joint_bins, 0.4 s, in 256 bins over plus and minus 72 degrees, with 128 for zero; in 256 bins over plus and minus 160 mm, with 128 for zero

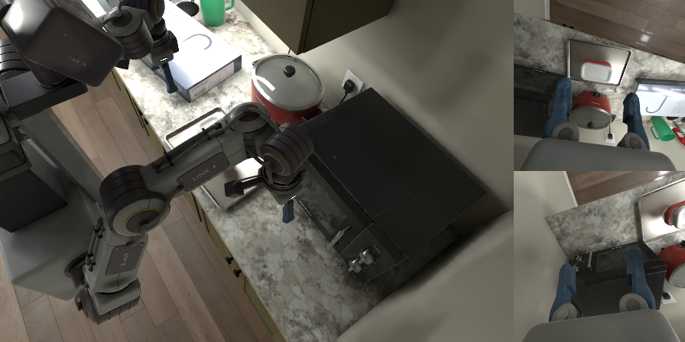R joints 156 -7 -8 63 69 -100 -73, 394 -268 1369, 0 0 -100, 0 100 0, 72. L joints 169 -15 16 69 62 -103 -42, 348 120 1396, 0 0 -100, 0 100 0, 72. Torso joints 758. Base. Camera 197 -453 1946, 30 39 -87, 83 -56 4

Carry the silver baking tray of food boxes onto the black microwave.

128 128 128 128 128 128 128 255 128 128 128 128 128 128 128 255 128 99 157 128
